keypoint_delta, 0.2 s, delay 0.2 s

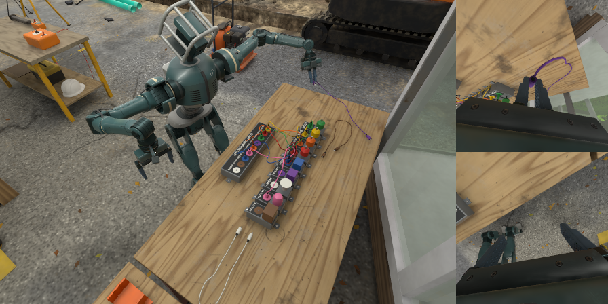R -311 753 612, 0 100 0, -76 0 -65, 110. L 491 849 1351, 19 85 -49, 98 -13 15, 13. Base. Camera 988, -3 74 67, 100 4 0

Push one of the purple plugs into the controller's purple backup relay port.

R499500500 L460382469503509524529512536
